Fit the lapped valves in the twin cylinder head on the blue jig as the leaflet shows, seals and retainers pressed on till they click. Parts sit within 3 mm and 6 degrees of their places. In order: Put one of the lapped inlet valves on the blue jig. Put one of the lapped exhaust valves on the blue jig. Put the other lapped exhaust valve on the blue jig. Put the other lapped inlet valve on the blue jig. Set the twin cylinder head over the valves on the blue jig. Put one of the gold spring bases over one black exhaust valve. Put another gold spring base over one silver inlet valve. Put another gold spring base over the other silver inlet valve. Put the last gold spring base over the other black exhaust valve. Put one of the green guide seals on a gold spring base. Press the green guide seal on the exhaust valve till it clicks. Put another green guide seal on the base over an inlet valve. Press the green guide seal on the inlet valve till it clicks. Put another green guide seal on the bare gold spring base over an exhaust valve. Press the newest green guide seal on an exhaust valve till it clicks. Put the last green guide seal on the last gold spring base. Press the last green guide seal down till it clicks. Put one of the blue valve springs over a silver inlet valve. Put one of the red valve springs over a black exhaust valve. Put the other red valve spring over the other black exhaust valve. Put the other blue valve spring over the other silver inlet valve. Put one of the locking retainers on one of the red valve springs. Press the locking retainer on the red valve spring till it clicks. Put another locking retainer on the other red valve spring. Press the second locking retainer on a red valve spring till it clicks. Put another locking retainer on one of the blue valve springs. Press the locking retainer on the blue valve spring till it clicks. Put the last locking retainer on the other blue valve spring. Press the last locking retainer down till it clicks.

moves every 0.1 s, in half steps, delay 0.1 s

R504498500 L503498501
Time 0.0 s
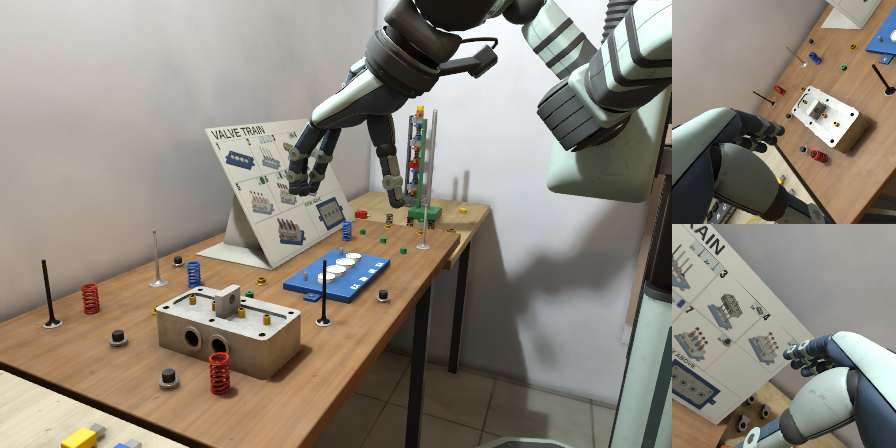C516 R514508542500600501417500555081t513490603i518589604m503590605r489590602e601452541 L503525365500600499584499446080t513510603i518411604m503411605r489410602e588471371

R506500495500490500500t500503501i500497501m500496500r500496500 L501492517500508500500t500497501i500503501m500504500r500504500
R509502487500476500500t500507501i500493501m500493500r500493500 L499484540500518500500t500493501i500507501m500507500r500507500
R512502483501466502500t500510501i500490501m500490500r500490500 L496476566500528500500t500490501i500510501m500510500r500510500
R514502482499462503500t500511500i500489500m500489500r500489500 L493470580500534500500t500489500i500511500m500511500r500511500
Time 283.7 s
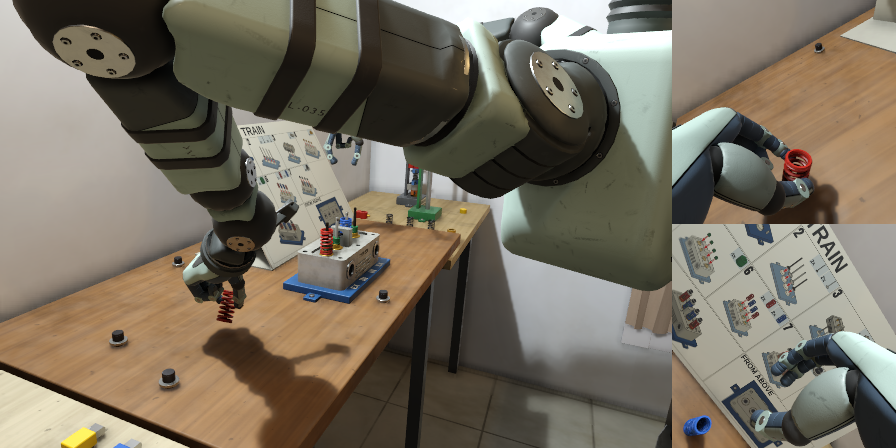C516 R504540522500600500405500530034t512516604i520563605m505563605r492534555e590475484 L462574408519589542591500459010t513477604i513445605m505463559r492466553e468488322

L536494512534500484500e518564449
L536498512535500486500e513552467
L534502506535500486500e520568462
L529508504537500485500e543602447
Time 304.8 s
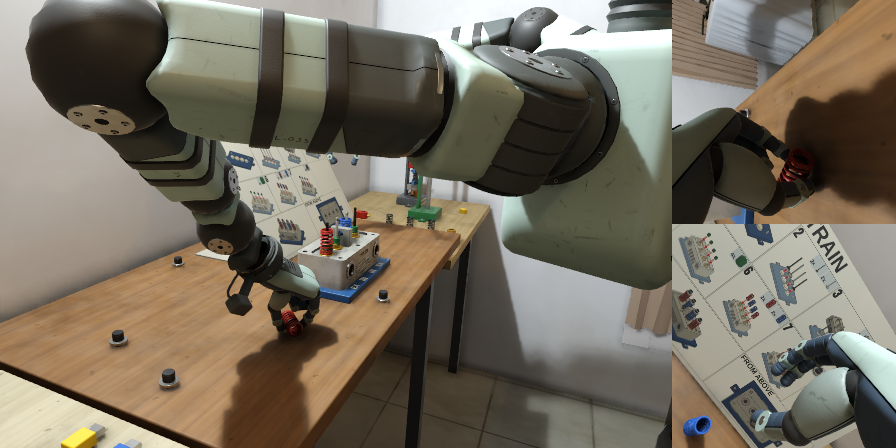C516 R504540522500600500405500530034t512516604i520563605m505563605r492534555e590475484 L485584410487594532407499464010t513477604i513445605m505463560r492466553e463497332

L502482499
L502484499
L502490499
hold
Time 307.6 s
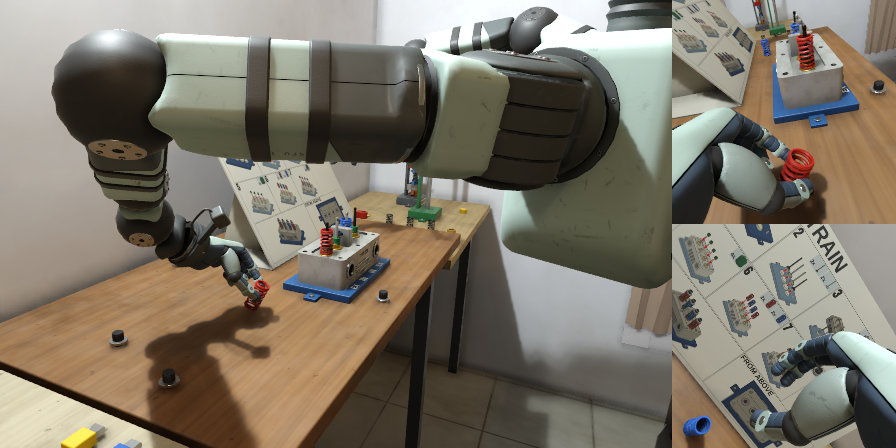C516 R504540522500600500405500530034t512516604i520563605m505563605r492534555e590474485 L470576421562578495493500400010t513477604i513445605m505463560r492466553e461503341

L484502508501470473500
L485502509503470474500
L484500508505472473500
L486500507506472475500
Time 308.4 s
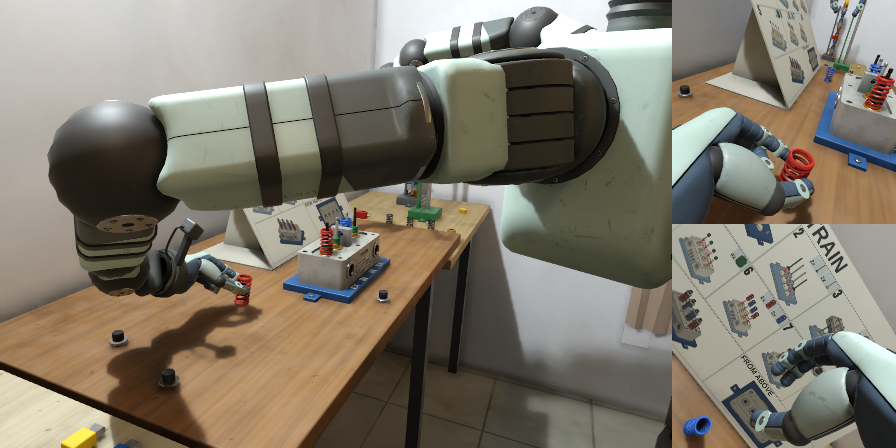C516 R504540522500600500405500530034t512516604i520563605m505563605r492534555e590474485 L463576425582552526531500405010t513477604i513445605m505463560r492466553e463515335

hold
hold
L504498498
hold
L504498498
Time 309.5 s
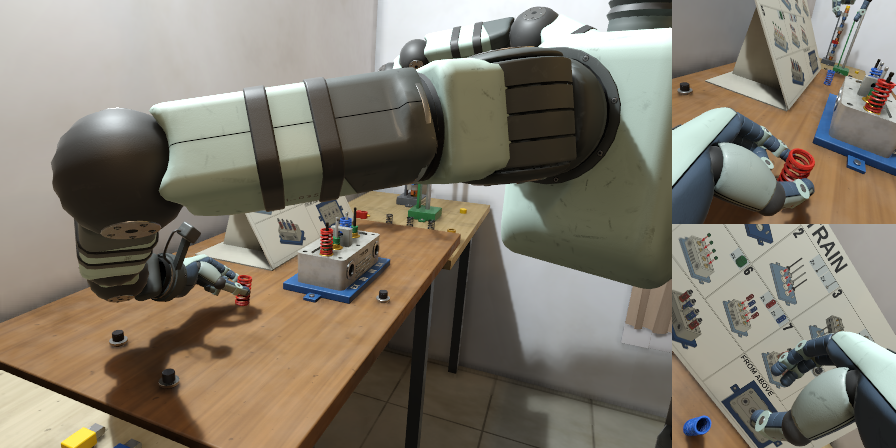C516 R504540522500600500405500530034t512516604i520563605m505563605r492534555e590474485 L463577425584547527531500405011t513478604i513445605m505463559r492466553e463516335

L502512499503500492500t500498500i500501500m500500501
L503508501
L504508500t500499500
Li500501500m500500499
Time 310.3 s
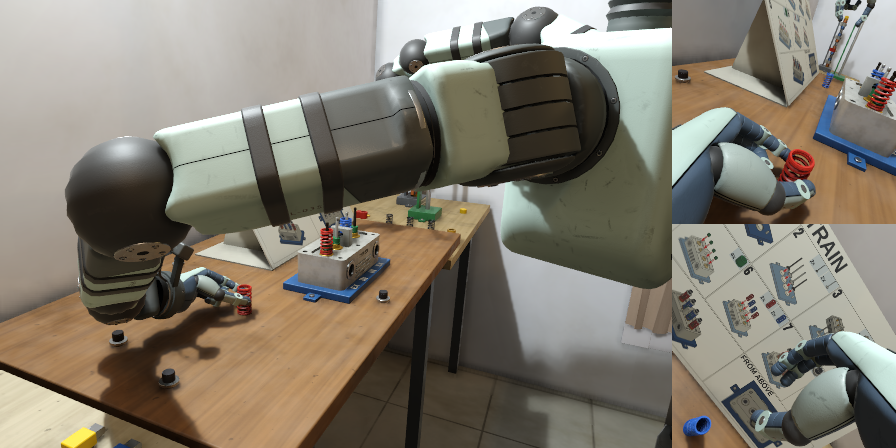C516 R504540522500600500405500530034t512516604i520563605m505563605r492534555e590474484 L463580425587541528531500405012t513479605i512444605m505463559r492466553e463521337

Lt500503500i500497500
Lt500506500i500493500m500500501r500500501
Lt500508500i500491500m500500502r500500502
Lt500505500i500494500
Lm500500502
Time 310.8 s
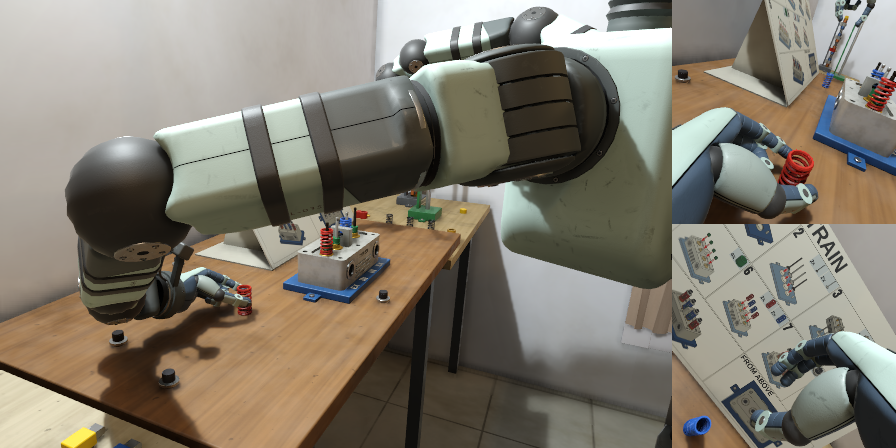C516 R504540522500600500405500530034t512516604i520563605m505563605r492534555e590474484 L464580425587541528531500405020t513484605i513438606m505463560r492466554e463521337

Lm500500502r500500501
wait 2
L499496498
L486486493
L471474489
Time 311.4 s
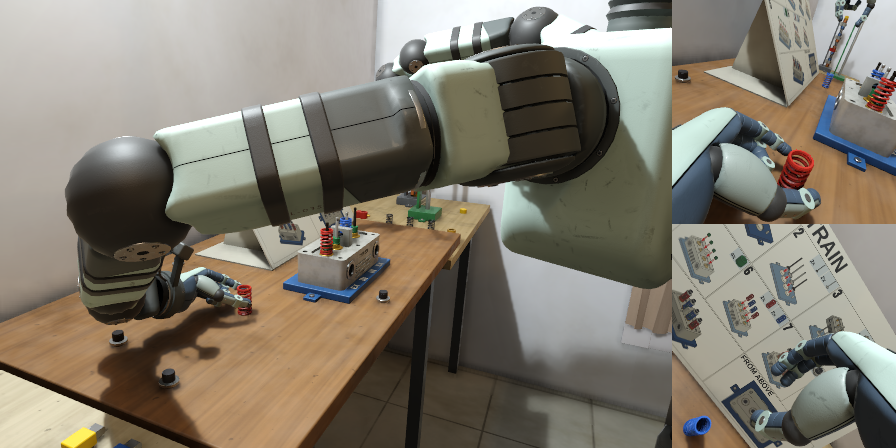C516 R504540522500600500405500530034t512516604i520563605m505563605r492534555e590474485 L463580425587541528531500405024t512487605i513435606m505463562r492466555e463520337

L463468487
L465470487
L481482491
hold
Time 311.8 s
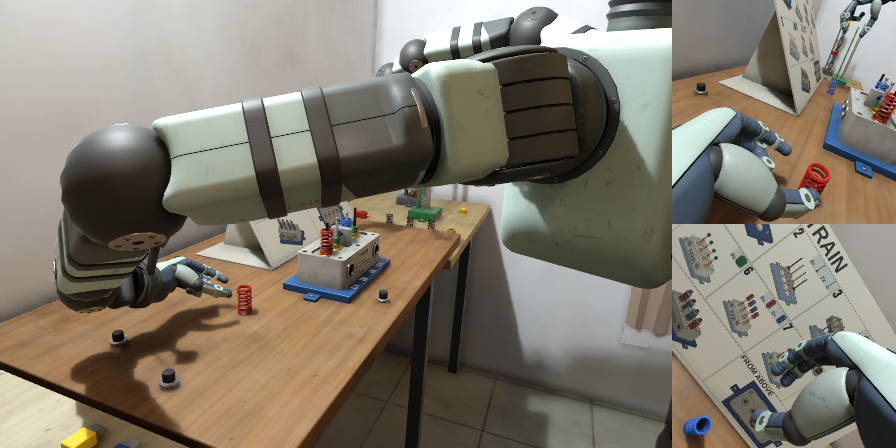C516 R504540522500600500405500530034t512516604i520563605m505563605r492534555e590474485 L456575422587541528531500405024t512487605i513435606m505463562r492466555e463518337

L502496499
hold
hold
Lt500502500i501496500m500500503
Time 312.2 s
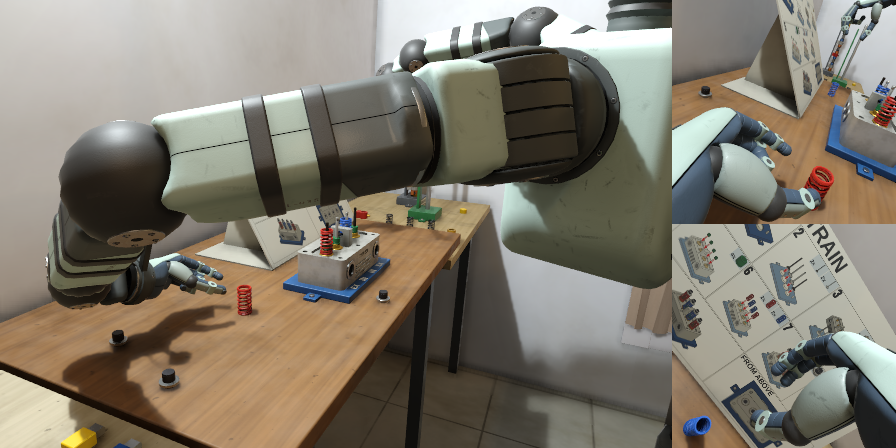C516 R504540522500600500405500530034t512516604i520563605m505563605r492534555e590474484 L455574422587541528531500405024t512487605i513435606m505463562r492466555e463518337

Lt500510501i502488501m499496519
Lt500518500i504480500m499480536
Lt500521498i506481498m500454538
Lt500516498i506487498m501454525
Lm501464508
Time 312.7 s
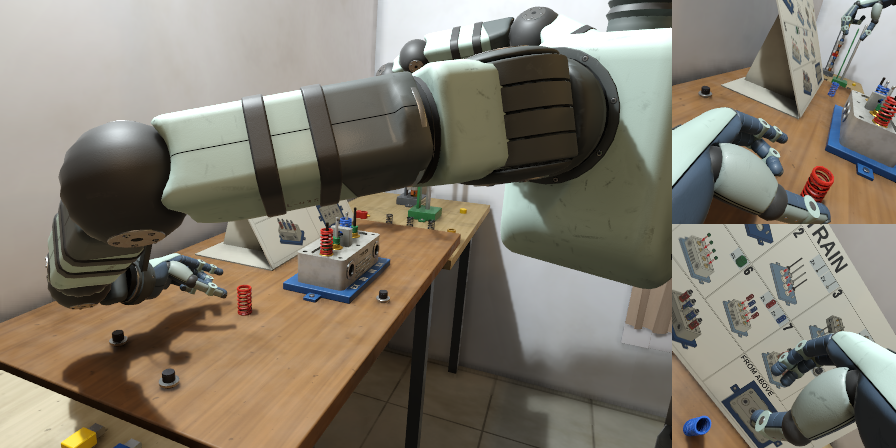C516 R504540522500600500405500530034t512516604i520563605m505563605r492534555e590474484 L455574422587541528531500405057t512502605i516416606m504447597r492466555e463518337

Lm501483500
hold
L504498500499498503500t500497501i500502500m500502500
L507494501495492513500t500493501i500505500m500508500
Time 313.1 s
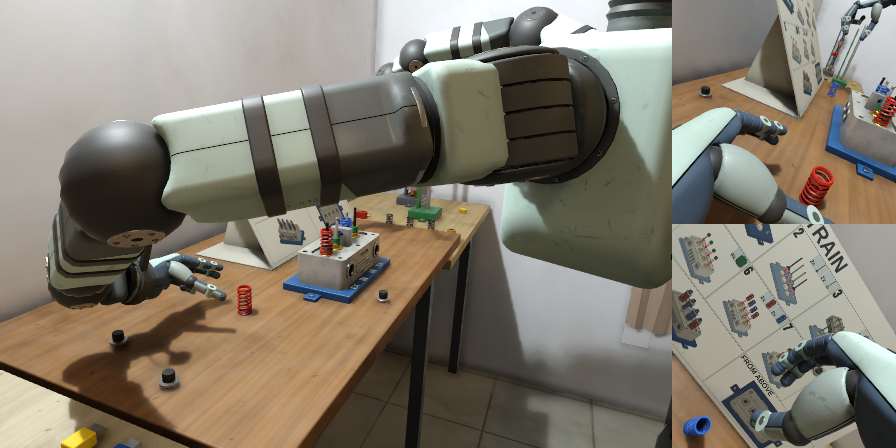C516 R504540522500600500405500530034t512516604i520563605m505563605r492534555e590474484 L455574422587541528531500405080t512510603i520412605m505411605r492466555e463518337

L512490501491486524500t500490501i500508500m500511500
L516488501488482530500t500489501i500508499m500512500e508468456
L518490500487482533500t500489500m500511500
L516490501485482534500t500489500i500506499m500511500
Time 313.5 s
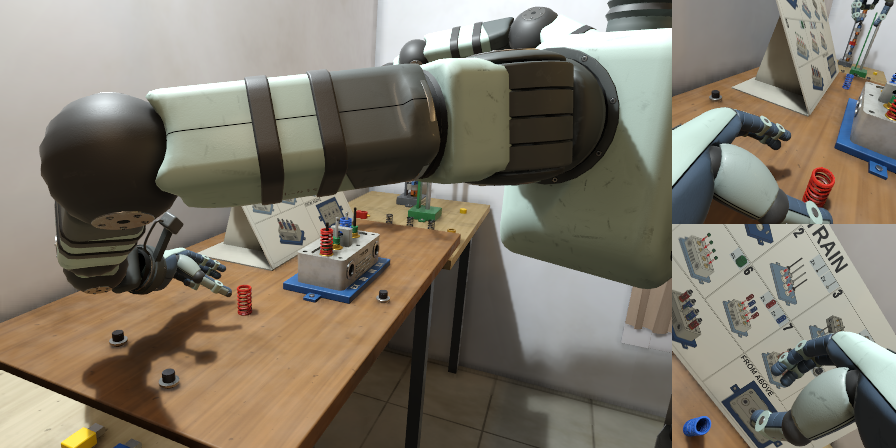C516 R504540522500600500405500530034t512516604i520563605m505563605r492534555e590475484 L456573423577555533539500408066t513501604i520422606m505421605r492466555e463512331

L514488502484480532500t500488500i500507500m500511500
L515490504483480530500t500494500i500510500m500505500
L515490504483482530500t500496500i500505500m500505500
L515490504480482529500t500497500i500505500m500503500
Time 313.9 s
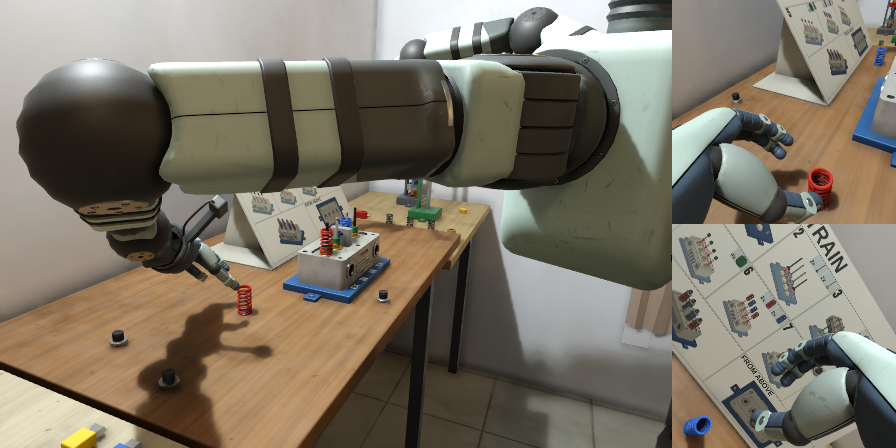C516 R504540522500600500405500530034t512516604i520563605m505563605r492534555e590475484 L458572423557575535552500414044t512489605i520430605m505434605r492466555e466508323

L515490504478482528500t500497500i500504500
L516490506478480528500t501500500i500501500m500501500
L516492506478480528500t500499500i500501500m500501500
L516492506477482526500i500501500
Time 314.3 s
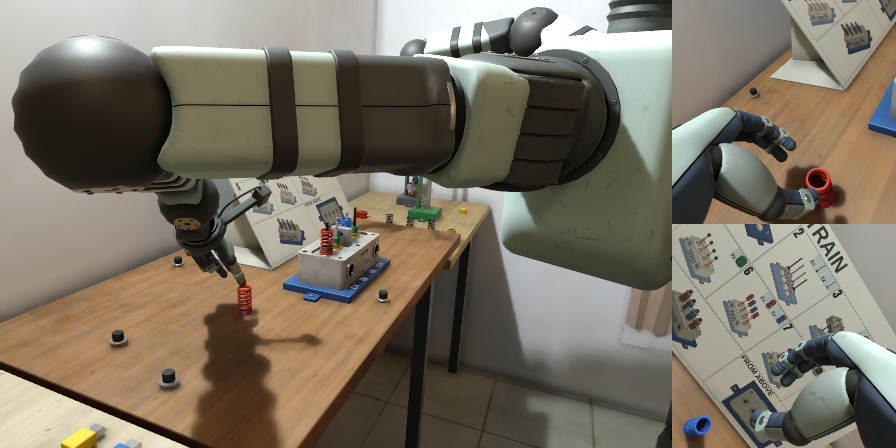C516 R504540522500600500405500530034t512516604i520563605m505563605r492534555e590475484 L461570424532591527564500424038t513487605i520435605m505437605r492466555e465504325

L515492504476482524500i500501500
L515492504474480525500t500499500i500501500r500500499
L513494505474480525500t500499500i500501500r500500501
L514494507473482523500t500498500r500500501
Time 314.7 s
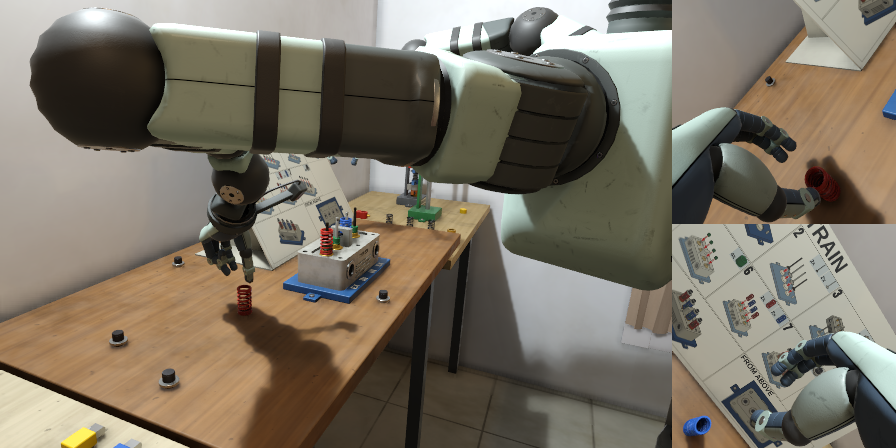C516 R504540522500600500405500530034t512516604i520563605m505563605r492534555e590475484 L463569424512598514574500433036t513486605i520436605m505437605r492466555e461497341

L513494505474484521500t500499500r500500501
L508494503484488512500
hold
hold
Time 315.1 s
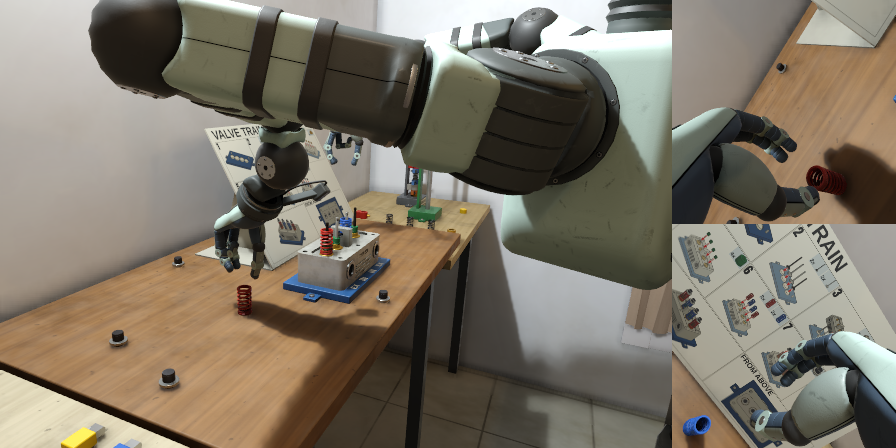C516 R504540522500600500405500530034t512516604i520563605m505563605r492534555e590475484 L464568425500600501580501440035t513485605i520437605m505437605r492466556e462491356

hold
hold
hold
hold
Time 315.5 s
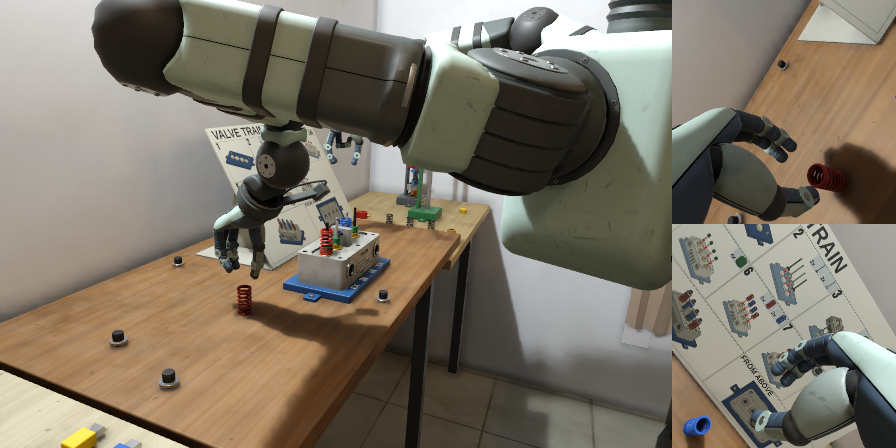C516 R504540522500600500405500530034t512516604i520563605m505563605r492534555e590475484 L464568425500600500581500441035t513485605i520437605m505437605r492466556e462491356

L500500500
hold
L502498499
hold
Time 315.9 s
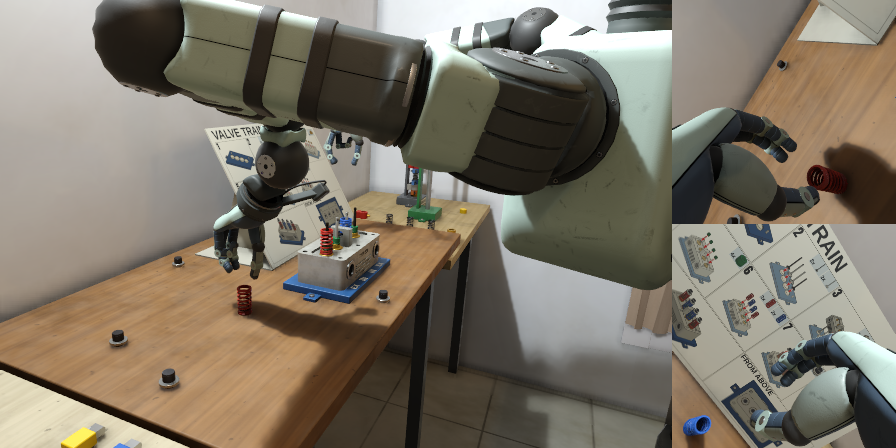C516 R504540522500600500405500530034t512516604i520563605m505563605r492534555e590475484 L464569425500600500581500441035t513485605i520437605m505437605r492466556e462491356

hold
L504520498501502502500
L504540498
L503544496
L502534499
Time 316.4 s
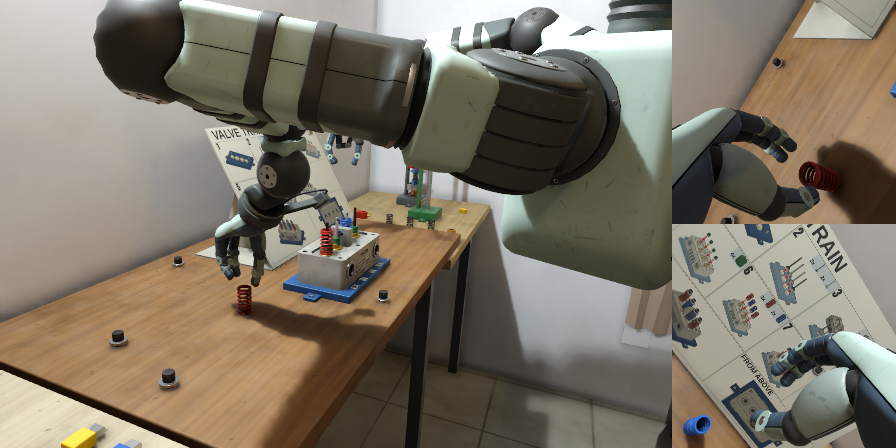C516 R504540522500600500405500530034t512516604i520563605m505563605r492534555e590475484 L464573425499600500580501440035t513485605i520437605m505437605r492466556e462493357

L504518498
hold
hold
L502498499t500498500i500502500m500502500
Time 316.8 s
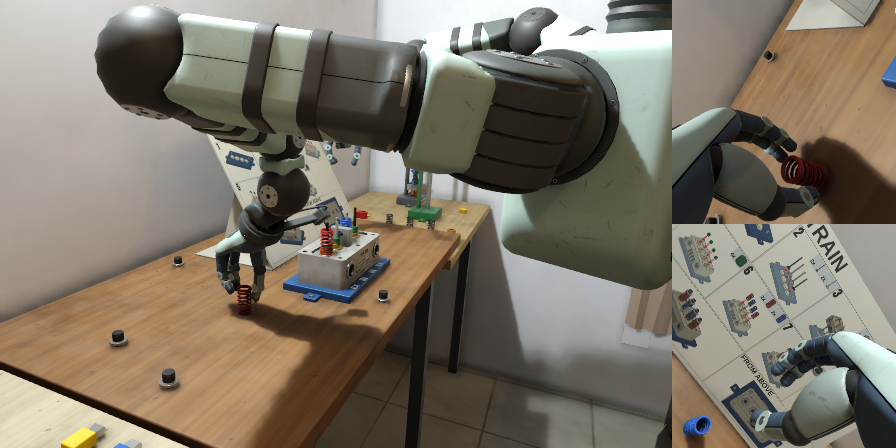C516 R504540522500600500405500530034t512516604i520563605m505563605r492534555e590475484 L464578425499600500580501440035t513485605i520437605m505437605r492466556e461496358

Lt500495500i500505500m500505500
hold
Lt500495500i500505500m500505500
Lt500495500i500504500m500504500
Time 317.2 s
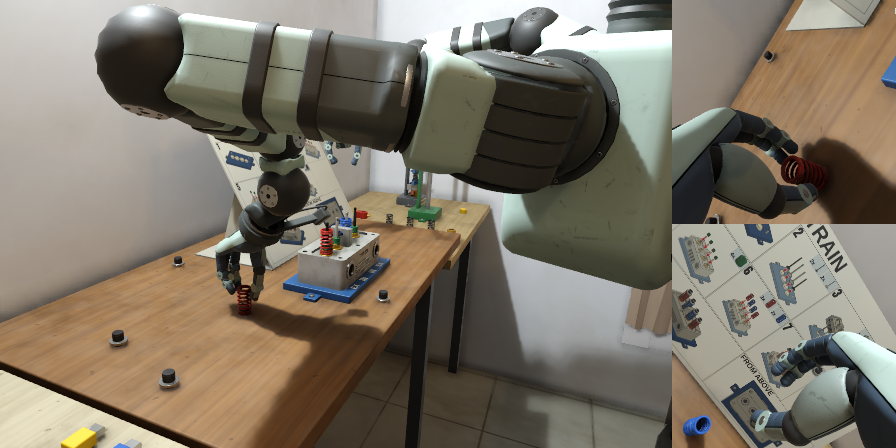C516 R504540522500600500405500530034t512516604i520563605m505563605r492534555e590475484 L464578425499600500580501440028t513481605i520441605m505441605r492466556e461496358

Lt500498500i500501500m500501500r500500499
Lt500494498i500503499m500503499r500500498
Lt500498500i500501500m500501500r500500499
Lt500497499i500502499m500502499
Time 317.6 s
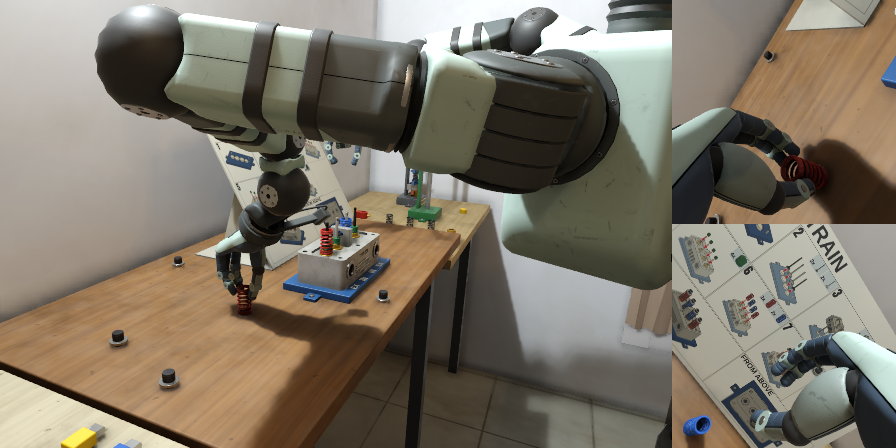C516 R504540522500600500405500530034t512516604i520563605m505563605r492534555e590475484 L464578425499600500580501440019t513476604i520444605m505445605r492466555e461496358

Lt500495499i500503499m500503499r500500498
hold
Lt500494499
Lr500500498
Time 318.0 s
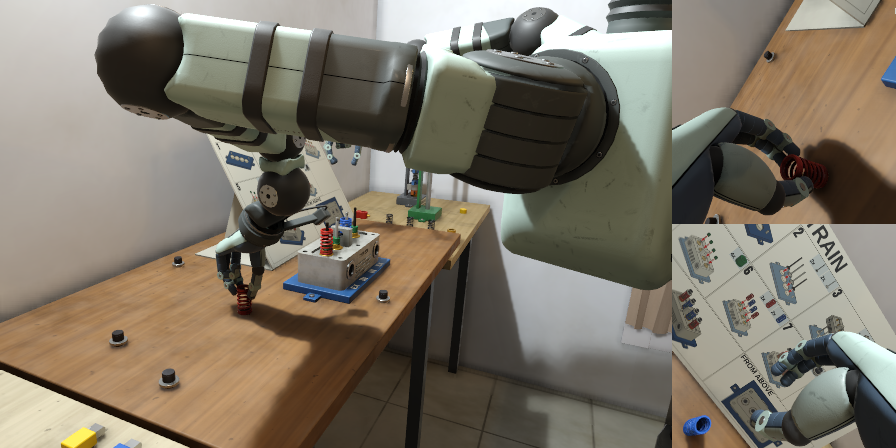C516 R504540522500600500405500530034t512516604i520563605m505563605r492534555e590475484 L464578425499600500580501440018t513476604i520445605m505445605r492466553e461496358

L502494499r500500498
L502478499i499503500r500500498
L505458502r500500498
L515434513
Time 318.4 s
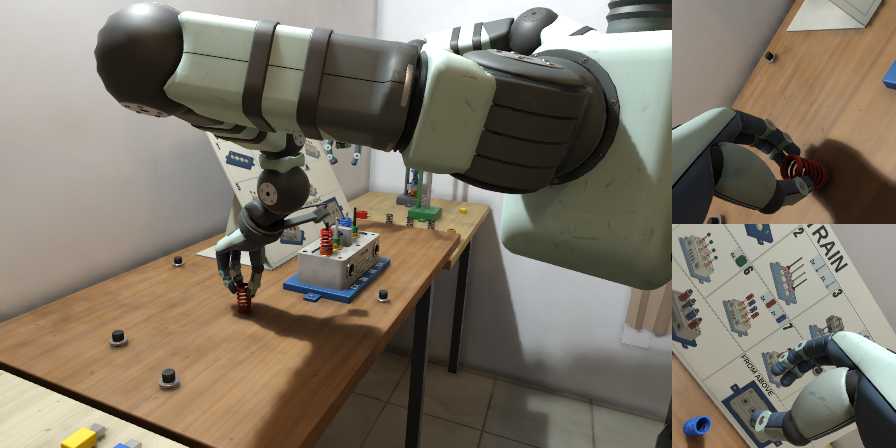C516 R504540522500600500405500530034t512516604i520563605m505563605r492534555e590475484 L464576425499600500580501440017t513475604i520445605m505445605r492466551e461495357

L525418526498498501500e524424542
L539416541t500494498m500504499r500499499e542398566
L550424554e558394577
L557436564500498500500e567414581
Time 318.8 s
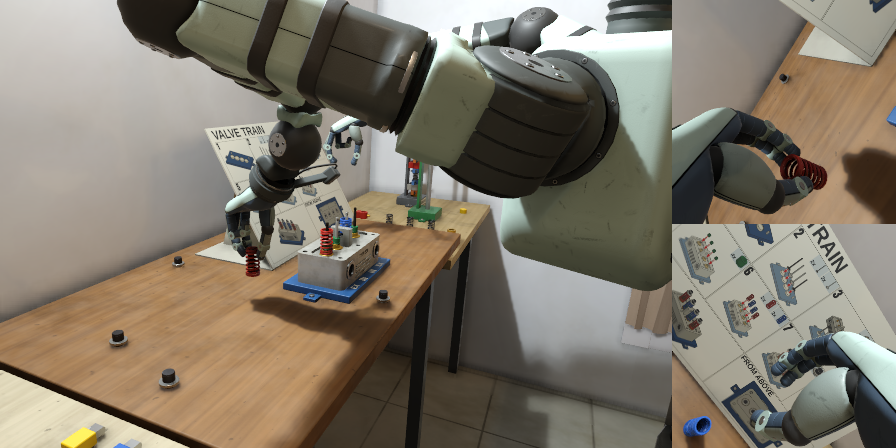C516 R504540522500600500405500530034t512516604i520563605m505563605r492534555e590475484 L469561430499600500580501441017t513475604i520445605m505445605r492466550e466480365

L559444569500496500500e570434580
L563452572m500503499r500499499e572450579
L564458576
L567464577
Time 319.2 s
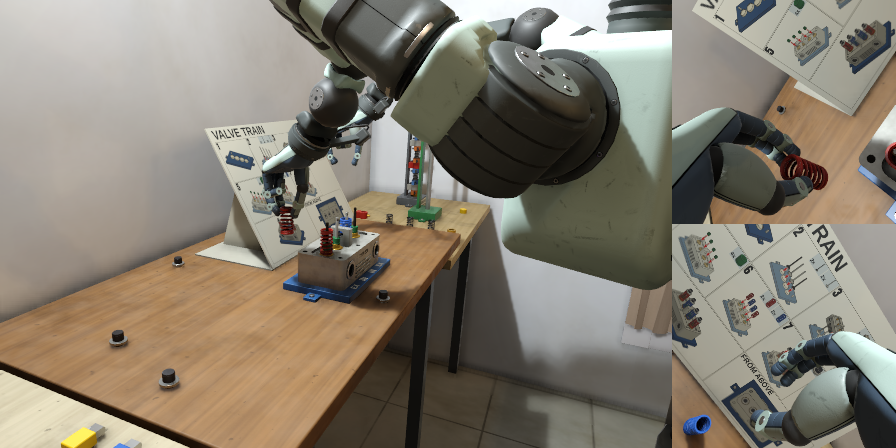C516 R504540522500600500405500530034t512516604i520563605m505563605r492534555e590475484 L481548446499600500582501442017t513475604i520445605m505446605r492465549e481464381

L567468577500498500500e574486569
L567472577e584486567
L565476578
L566486580503498501500
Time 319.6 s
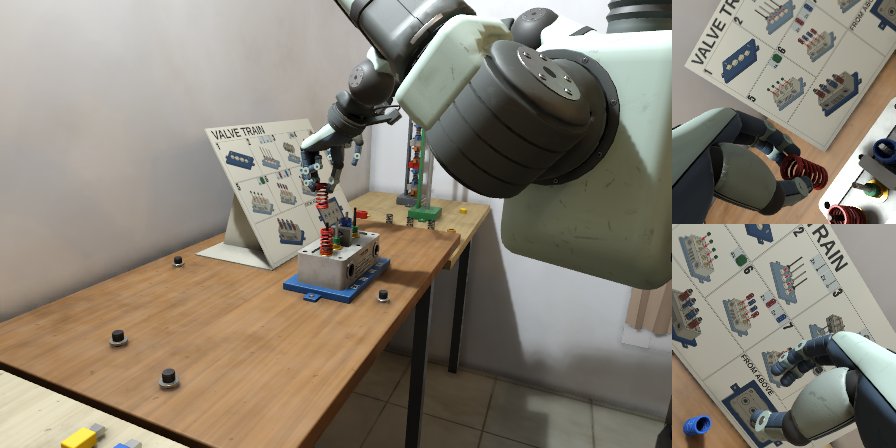C516 R504540522500600500405500530034t512516604i520563605m505563605r492534555e590475484 L495542463499600500582501443017t513475604i520445605m505446605r492464548e497460395

L563502574
L548520555
L528532531
L510524511
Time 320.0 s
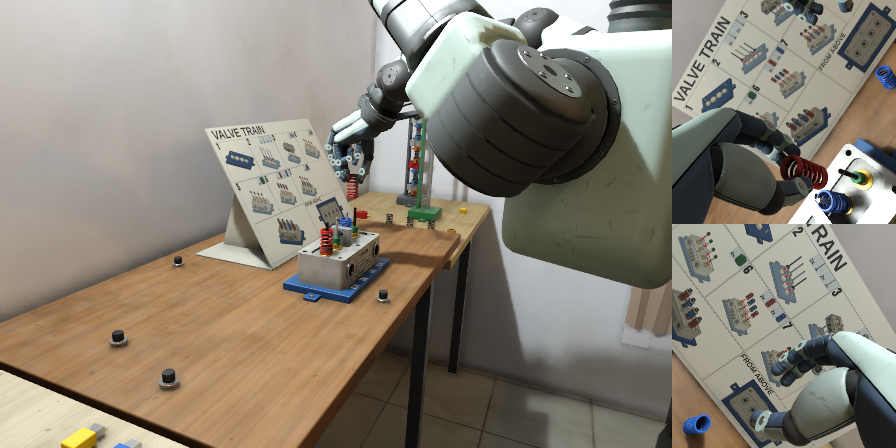C516 R504540522500600500405500530034t512516604i520563605m505563605r492534555e590475484 L509542478498600500583501444017t513475604i520445605m505446605r492464548e512464408

hold
L500498496500498500500
L500498496
L501498497500500500500
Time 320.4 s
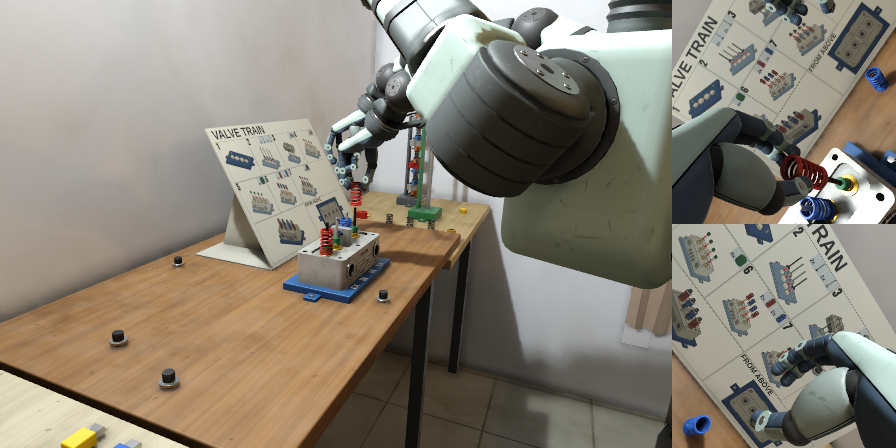C516 R504540522500600500405500530034t512516604i520563605m505563605r492534555e590474484 L510545480499600500583501444017t513475604i520445605m505446605r492464548e514466410

hold
L496500497
L496502497501500497500
L496506497
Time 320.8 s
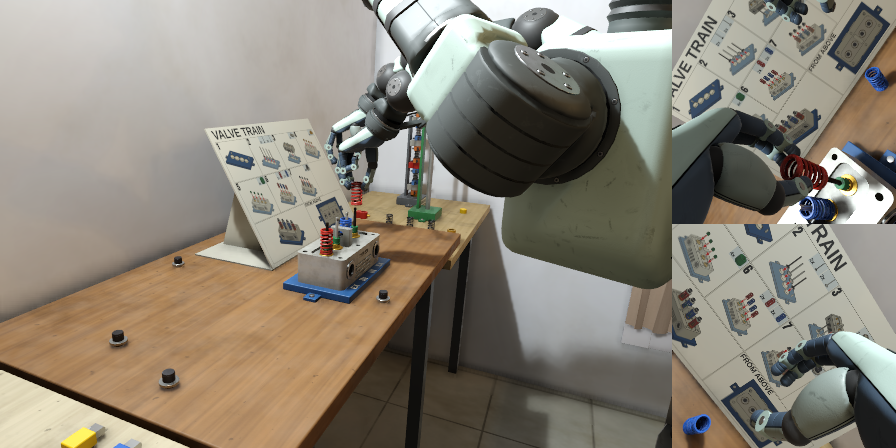C516 R504540522500600500405500530034t512516604i520563605m505563605r492534555e590475484 L510545480499600500583501444017t513475604i520445605m505446605r492464548e513466410

L499512498
L501524497
L501534497
L500544496
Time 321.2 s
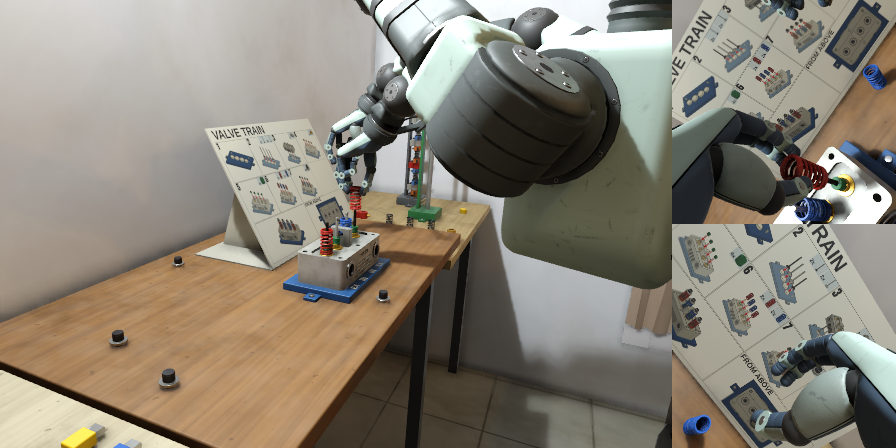C516 R504540522500600500405500530034t512516604i520563605m505563605r492534555e590475484 L509548480500600501583500444017t513475604i520445605m505446605r492464548e513468411

L500550496
L500546496
L501536497
L501520497
